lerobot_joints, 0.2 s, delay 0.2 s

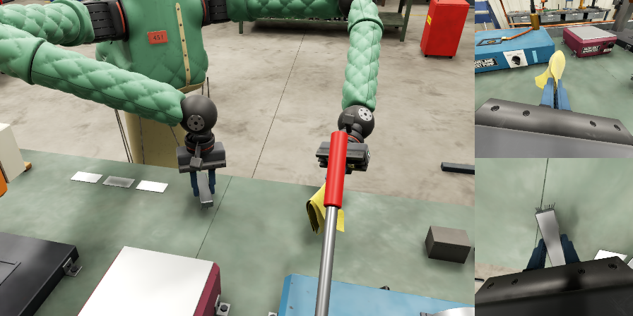R joints 108 41 -120 104 -81 69 -103, 777 -194 46, 0 0 -100, -33 -95 0, 30. L joints 100 30 -121 82 -142 -12 46, 1004 7 114, 49 -81 -32, -87 -44 -23, 4. Torso joints 673. Camera 1492 -519 636, -72 43 -54, 52 85 -2
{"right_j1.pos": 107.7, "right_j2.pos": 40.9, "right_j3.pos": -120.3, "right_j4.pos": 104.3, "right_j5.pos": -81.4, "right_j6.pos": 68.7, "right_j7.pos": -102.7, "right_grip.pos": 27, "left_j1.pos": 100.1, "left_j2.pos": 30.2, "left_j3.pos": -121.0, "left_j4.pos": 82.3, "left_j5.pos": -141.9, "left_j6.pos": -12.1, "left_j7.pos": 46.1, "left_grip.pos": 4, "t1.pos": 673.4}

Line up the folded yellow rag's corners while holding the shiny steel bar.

{"right_j1.pos": 107.8, "right_j2.pos": 40.9, "right_j3.pos": -120.3, "right_j4.pos": 104.3, "right_j5.pos": -81.2, "right_j6.pos": 68.8, "right_j7.pos": -102.7, "right_grip.pos": 0, "left_j1.pos": 100.4, "left_j2.pos": 30.9, "left_j3.pos": -121.8, "left_j4.pos": 87.8, "left_j5.pos": -143.0, "left_j6.pos": -5.1, "left_j7.pos": 27.5, "left_grip.pos": 0, "t1.pos": 673.8}
